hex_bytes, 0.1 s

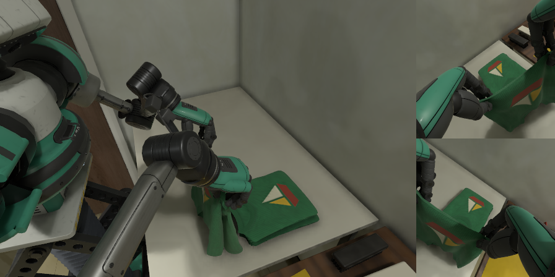R -2 397 317, -13 98 13, 91 7 41, 1, tips 17 36 125, 22 52 126, 4 51 125, -13 47 122, -28 49 109. L -51 395 457, 2 98 -18, -98 -1 -17, 3, tips 11 -36 125, 22 -53 126, 3 -55 126, -13 -49 122, -27 -49 109. Base. Camera 1419, -5 62 79, 100 8 0

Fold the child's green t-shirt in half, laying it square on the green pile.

800800800800800800FFF800800800800800800800800800800800800800800800800800800800800800FFF800800800800800800800800800800800800800800800800800800
